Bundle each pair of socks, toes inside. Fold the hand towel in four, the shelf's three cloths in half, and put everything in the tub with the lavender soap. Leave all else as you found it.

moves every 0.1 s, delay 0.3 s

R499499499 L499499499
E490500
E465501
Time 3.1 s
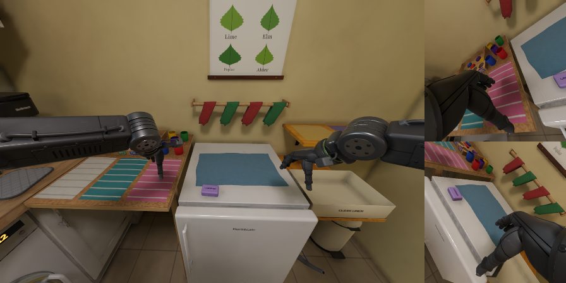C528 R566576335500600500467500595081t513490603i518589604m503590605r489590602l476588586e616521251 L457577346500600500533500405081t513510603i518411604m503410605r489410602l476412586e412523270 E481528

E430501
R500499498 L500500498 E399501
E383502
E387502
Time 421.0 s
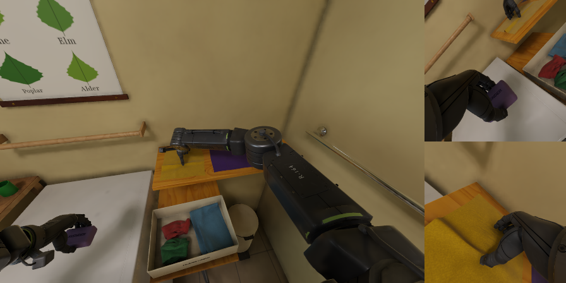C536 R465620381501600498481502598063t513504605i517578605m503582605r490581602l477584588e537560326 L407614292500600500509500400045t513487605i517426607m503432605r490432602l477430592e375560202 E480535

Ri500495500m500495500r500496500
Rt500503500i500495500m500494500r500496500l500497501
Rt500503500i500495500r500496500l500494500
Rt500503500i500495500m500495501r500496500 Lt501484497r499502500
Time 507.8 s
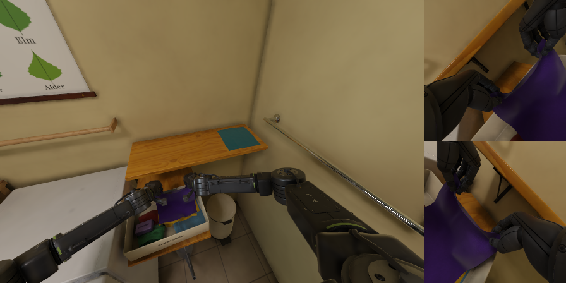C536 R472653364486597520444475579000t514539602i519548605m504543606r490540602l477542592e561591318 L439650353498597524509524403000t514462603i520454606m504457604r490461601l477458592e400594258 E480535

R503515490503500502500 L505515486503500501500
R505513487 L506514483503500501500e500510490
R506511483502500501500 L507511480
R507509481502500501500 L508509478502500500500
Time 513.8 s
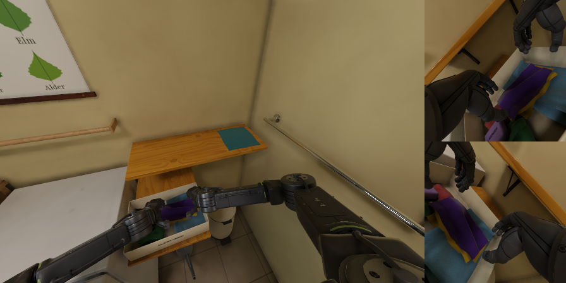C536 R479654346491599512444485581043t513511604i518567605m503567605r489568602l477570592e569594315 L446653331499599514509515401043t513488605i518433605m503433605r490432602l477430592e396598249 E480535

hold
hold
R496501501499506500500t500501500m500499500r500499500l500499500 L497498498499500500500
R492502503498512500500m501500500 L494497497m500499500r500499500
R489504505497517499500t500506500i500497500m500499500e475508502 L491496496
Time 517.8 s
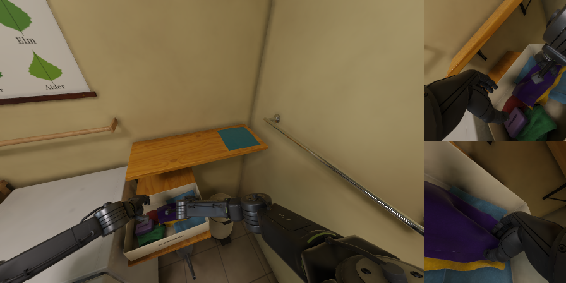C536 R472682351500600500504500600035t513515605i518563605m503564605r489563602l476565592e538607307 L433643328500600508509508401052t513493605i518428605m503428605r489428602l476426592e387587243 E480535

R501502499t499500500
L500499500
hold
Rt501500500m500499500
hold
R501502500t500498500i500501500m500501501r500501500l500502500
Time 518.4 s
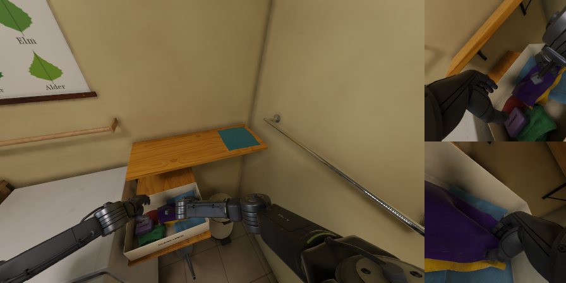C536 R472683352500600500505500600035t512516605i518563605m503564605r489564602l476565592e537608307 L433643328500600509509509401052t513493605i518428605m503428605r489428602l476426592e387587244 E480535

R501501501500498500500t500498500i500502500
R500501501501497500500t500496500i500504500m500503501r500502500l500503500
R500501501501496500500m500504500
R500501501501496500500t500495500i500506500m500505500r500503500l501502500
R500501502501496500500i500505500m500505500
R500501502500496500500t501494500i500506500m500505500r500503500l500503500
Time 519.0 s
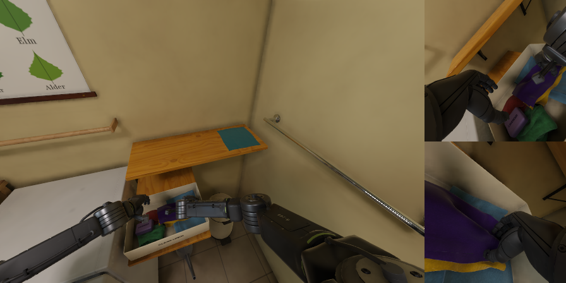C536 R471683352500600501503499600038t512514604i518564605m503564606r489565602l476568592e537607307 L433643328500600509509509401052t513493605i518428605m503428605r489428602l476426592e387587244 E480535

R501501502500497500500i500505500l500502500
R501501501500497500500t501494500i500506500m500503500r500503500l500503500
R501501501500497500500t501494500
R500501501500497500500t501493500i500505500m500502500r500503500l500502500
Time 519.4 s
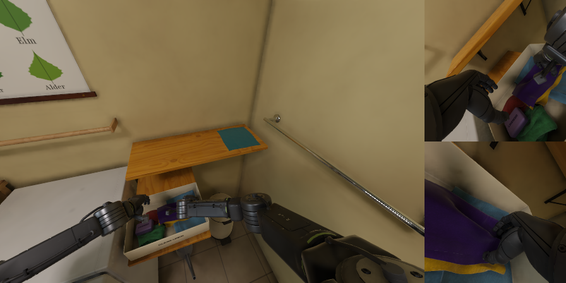C536 R471683353500600502499498600047t512510604i517569605m503570605r489568602l477570592e538607307 L433643328500600509509508401052t513493605i518428605m503428605r489428602l476426592e387587244 E480535

R500501502i500503500m500501500
R500501501500498500500t500493500i500503500m500502500r500503500l500503500
R500501501500497500500m500501500l500502500
hold
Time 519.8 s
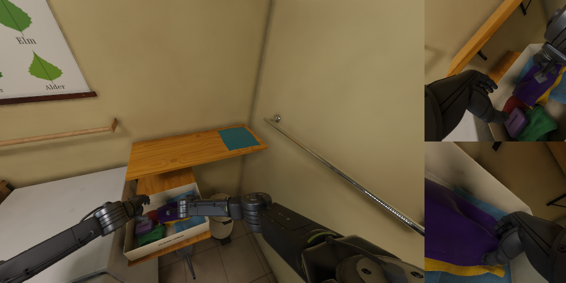C536 R471683353500600502495499600054t513507604i517575605m503572605r489571602l477573592e538607307 L433643328500600509509508401052t513493605i518428605m503428605r489428602l476426592e387587243 E480535

R501501500i501500500
Rt500499500m500499500r500499500l500499500
Rt500510500i500494501m500497500r500495500l500495500
Rt501519499i500490500m500495499
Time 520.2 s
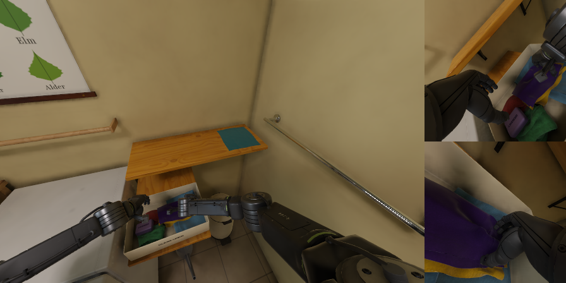C536 R471683354500600501492499600059t513503604i517576605m503573605r489574602l477575592e538607308 L433643328500600509509508401052t513493605i518428605m503428605r489428602l476426592e387587243 E480535

Rt501522498i500488500m500494499r500496500
Rt501515498m500495499r500496500l500496500
Rt500507499i500493499m500494500r500492500l500493500
Rt500501500i500494499m500494500r500491500l500491500
Rt499498501i500495500r500492500l500493500
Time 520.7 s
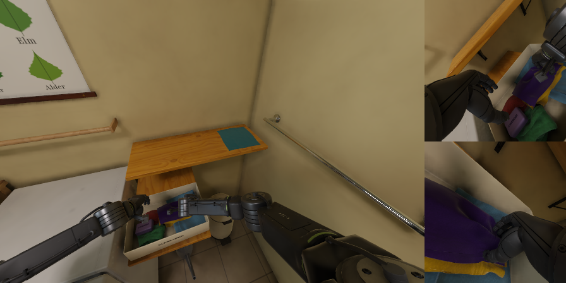C536 R471683354500600501492499600039t513517604i518569605m503569605r489569602l477570592e538607308 L433643328500600509509509401052t513493605i518428605m503428605r489428602l476426592e387587244 E480535

Rt499497500
Rm500498500r500497500l500497500
Rt500497501r500498500
Rt500498501m500499501
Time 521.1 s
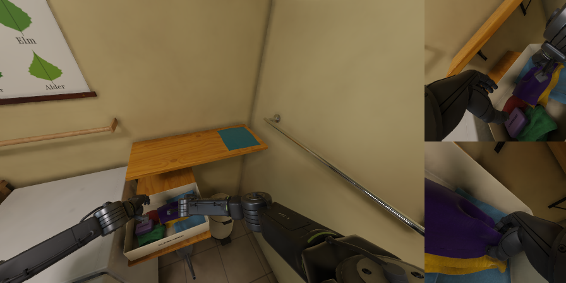C536 R471683354500600502492498600027t513523603i518563605m503562604r489560602l477561592e538607308 L433643328500600508509508401052t513493605i518428605m503428605r489428602l476426592e387587243 E480535

Rt500498501
Rr500499500l500499500
Rm500499500r500498500l500498500
R501501499
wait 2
R501498499m500499500
R501494499
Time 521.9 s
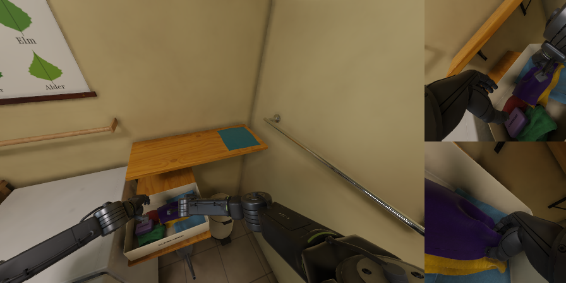C536 R471683354500600502492498600028t513520604i518563605m503560605r489555602l476557592e538607308 L433643328500600509509508401052t513493605i518428605m503428605r489428602l476426592e387587243 E480535

R501489499
R501484499i500498500
R502480499500498501500l500499500
R503477498501495501500t500498500i500501500m500503500r500508500l500507500
R505474498502492501500t500493500i500506500m500507500r500510500l500511500e519488512
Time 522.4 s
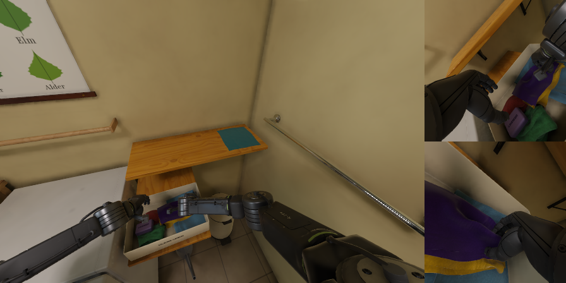C536 R471681354500600502492499600028t513519604i518561605m503559605r489555602l477557592e539606308 L433643328500600508509508401052t513493605i518428605m503428605r489428602l476426592e387587243 E480535

R507470496502490500500t500488500i500511500m500512500r500513500l500516500
R510466495502488500500t500488500i500511500m500511500r500512500l501513500
R513461493502488500500t500496500i500503500m500504500r500506500l501505500
R516457492502487501500t500499500i500501500m500501500r500503500
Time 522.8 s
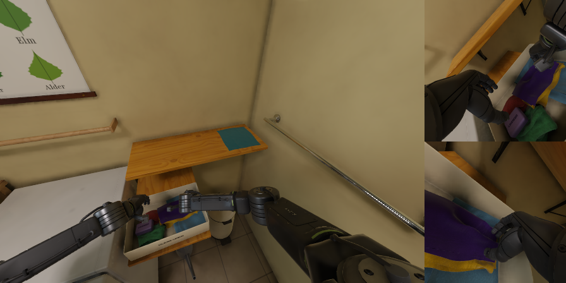C536 R471673354499600503487497599035t513516604i518564605m503563605r489563602l476565592e544604311 L433643328500600509509508401052t513493605i518428605m503428605r489428602l476426592e387587243 E480535

R518454491502488501500t500499500i500501500m500502500r500502500l500501500e536477511
R515461493502490501500t500498500m500502500
R509476495501494500500
R504490498
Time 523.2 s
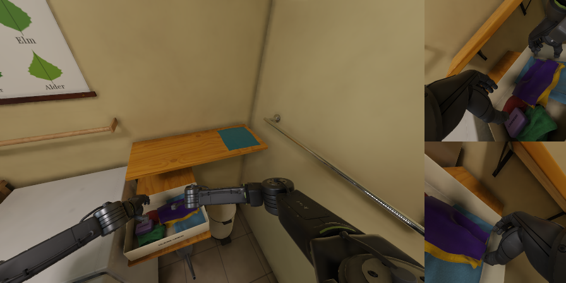C536 R476660352498600505473494596050t513508604i518570605m503570605r489571602l477573592e554598315 L433643328500600508509508401052t513493605i518428605m503428605r489428602l476426592e387587243 E480535

hold
hold
L501499499
R502494500t500499500m500501500r500501500
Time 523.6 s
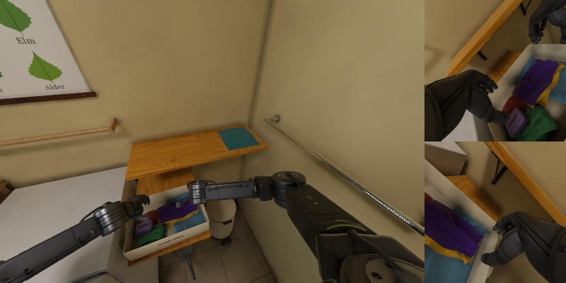C536 R478652351498600507466493594053t513507604i518572605m503572605r489573602l477575592e562593317 L432643328500600508509508401052t513493605i518428605m503428605r489428602l476426592e386587243 E480535

R506476502499499500500
R510456505498498499500
R515443508497498499500e518469510
R518441511497498499500i500501500e519466510
